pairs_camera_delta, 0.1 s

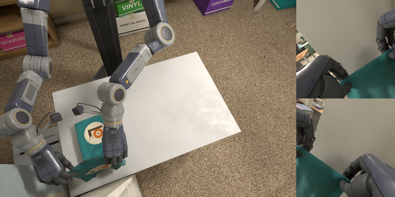R -262 244 594, 25 51 83, 44 70 -56, 3, tips 16 43 122, 19 61 126, 4 61 126, -13 53 121, -28 56 109. L -137 205 616, -16 64 75, -21 -76 61, 3, tips 16 -43 121, 20 -61 125, 4 -60 124, -13 -55 122, -28 -57 110. Base. Camera 922, 4 -38 -92

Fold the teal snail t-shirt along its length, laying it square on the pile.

R: position x=+0 y=+6 z=+7 rotation rx=-0.6 ry=+0.2 rz=-0.1 grip=-3 thumb thumb_x=+3 thumb_y=+26 thumb_z=-13 index index_x=+1 index_y=-19 index_z=-7 middle middle_x=+1 middle_y=-9 middle_z=-4 ring ring_x=+0 ring_y=+0 ring_z=+0 little little_x=+0 little_y=+0 little_z=+0 | L: position x=+1 y=+5 z=+7 rotation rx=-0.4 ry=+0.1 rz=-0.1 grip=-3 thumb thumb_x=+2 thumb_y=-21 thumb_z=-10 index index_x=+0 index_y=+18 index_z=-7 middle middle_x=+0 middle_y=+7 middle_z=-3 ring ring_x=+0 ring_y=+0 ring_z=+0 little little_x=+0 little_y=+0 little_z=+0 | base forward=+0 left=+0 turn_left=+0.0
